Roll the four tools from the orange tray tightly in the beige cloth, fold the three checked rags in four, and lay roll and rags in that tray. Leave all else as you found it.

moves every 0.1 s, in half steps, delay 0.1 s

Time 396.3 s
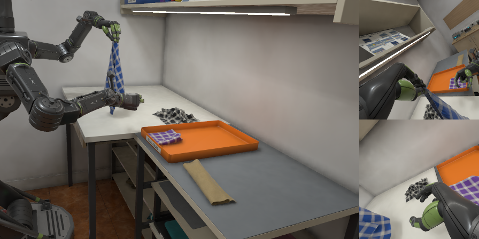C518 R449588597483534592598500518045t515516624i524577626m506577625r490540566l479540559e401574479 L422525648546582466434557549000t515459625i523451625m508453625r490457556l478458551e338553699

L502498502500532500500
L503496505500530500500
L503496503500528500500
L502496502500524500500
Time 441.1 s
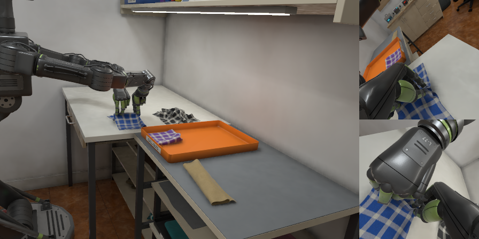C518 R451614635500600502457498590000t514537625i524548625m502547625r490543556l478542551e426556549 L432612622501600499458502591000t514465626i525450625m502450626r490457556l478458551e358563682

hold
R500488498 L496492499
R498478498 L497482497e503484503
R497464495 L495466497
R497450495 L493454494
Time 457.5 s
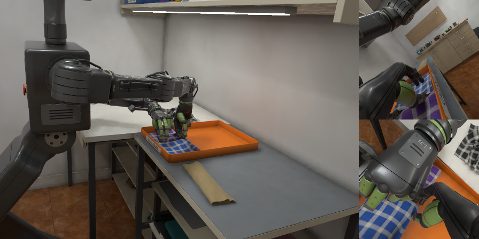C518 R510615563524584451464555575033t515522624i524570626m506571625r490540564l478539557e488550499 L492614551525582448465558574033t515477624i525429626m506429626r490460565l478460557e401585604

R488478510507500504500r500500502 L489478512507500504500m500498500
R488472510509500504500 L489472512509500504500t500500501r500500501
R488468510511500504500l500500501 L492468510511500504500t500499500l501500501
R489462506515500507500 L490460506513500507500t500499500
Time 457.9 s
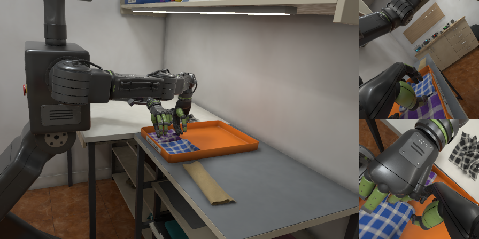C518 R508611566522587455463550578036t515521625i524572625m506572625r490540566l478540558e490549498 L490610554523585452464553577037t515480625i523427626m506427625r490460566l478461559e400581607

R492456500518500510500 L491454502517500508500
R493452494520502511500l501500501e539482453 L494450499523498509500
R495452487523504509500 L495452497522496511500
R501458478523510507500 L496458499520488511500
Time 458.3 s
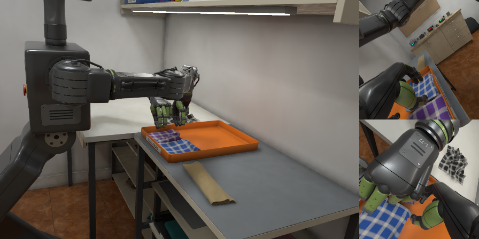C518 R507602567516593467461536584036t515521625i524572625m506572625r490540566l479540559e497546491 L488601555518592465460539583037t515479624i523428626m506427626r490460566l479461559e401573611

R507468469522518505500 L496468501516482510500
R511476459520524502500 L497476505514476509500
R512482454518528500500 L499482506513472507500
R513486450517530498500 L500484508513468507500
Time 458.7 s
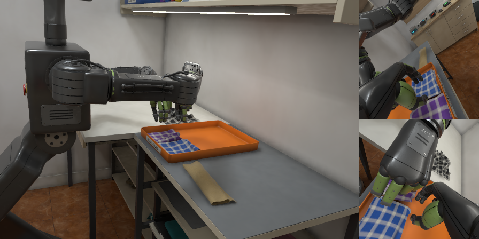C518 R509595560510598482476520595036t515521625i524572625m506572625r490540566l479540560e509545470 L488595557515597480444525579037t515479624i523428626m506427626r490460566l479461559e401564615

R515486450517530498500 L500484508513468507500
R515484450516530499500 L500484508513468507500
R514484452518530500500e514496425 L500486508511468506500e503474507
R514484452518530500500 L500486508511468506500e505478505
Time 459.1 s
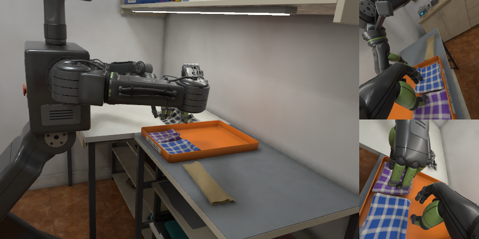C518 R512592550508599492498508600036t515521625i524572625m506572625r490540566l479540560e514545453 L488592560513599492425515565037t515479624i523428626m506427626r490460566l479461559e400559616

R515484450516530499500 L500486508511468506500
R513486452515530499500 L503486507511468506500
R513490452515530499500 L507488506509468504500
R514492452511532498500 L513492505504466501500
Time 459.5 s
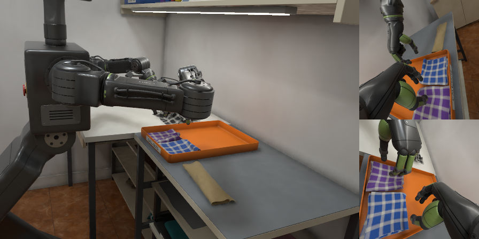C518 R516590540508600502521496598036t515521625i524572625m506572625r490540566l479540560e514545438 L488590562509600502412507546037t515479624i523428626m506427626r490460566l479461559e403557616

R514496452509534498500 L518496504500466498500
R514498454506534499500 L522498503498466498500
R514500454504534499500 L522500501499466496500
R514500452504534499500 L522500503499464496500
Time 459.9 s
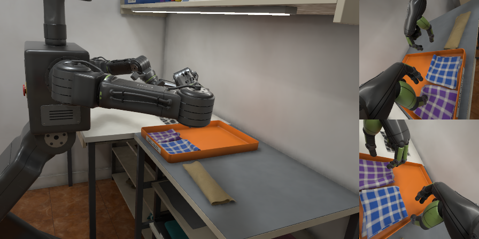C518 R519589531509599505542491590036t515521625i524572625m506572625r490540566l479540560e514546431 L492590563510599504404508525037t515479624i523428626m506427626r490460566l479461559e406558615

R514500452504536499500 L522500503497464495500
R514500454504536499500 L522500501497466495500
R514502456504534499500e494502472 L522500503499466496500
R514500456504532499500e494500472 L522500503499468496500
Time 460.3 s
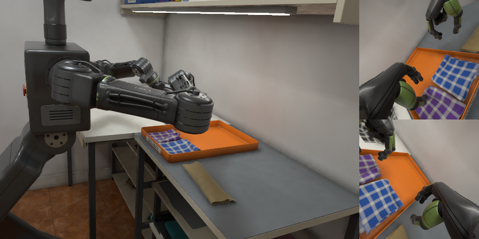C518 R523590522511599506564488576036t515521625i524572625m506572625r490540566l479540560e512548424 L498590564512599505401512499037t515479624i523428626m506427626r490460566l479461559e412561613

R513500460504530499500e495500476 L520500502499470496500
R506502471502522500500 L512500501498478498500
R504498480502514500500 L508498500498486498500
L504498501500492500500
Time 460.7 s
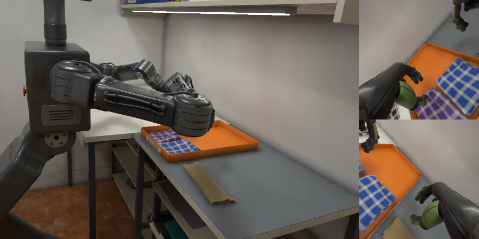C518 R525591514513599506577486562036t515521625i524572625m506572625r490540566l479540560e511548419 L502590564513599506403514480037t515479624i523428626m506427626r490460566l479461559e418563610

R498498498500502500500
hold
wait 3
L497498497
hold
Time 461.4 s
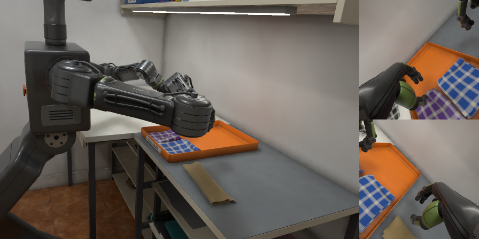C518 R526590514512599506578486561036t515521625i524572625m506572625r490540566l479540560e511548418 L502591565513599506404514477037t515479624i523428626m506427626r490460566l479461559e419564609

hold
hold
B498502500
B492509500
B482519499
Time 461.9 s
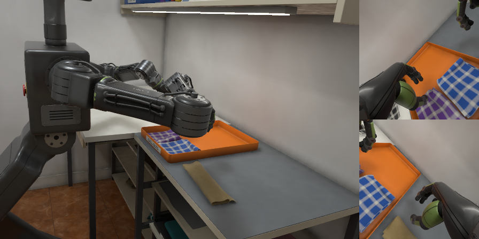C518 R525591514512599506578486561036t515521625i524572625m506572625r490540566l479540560e510548419 L502591564512599506403513478037t515479624i523428626m506427626r490460566l479461559e419564610

R491494502 B473529499
B466537499
B461543499
B458546499
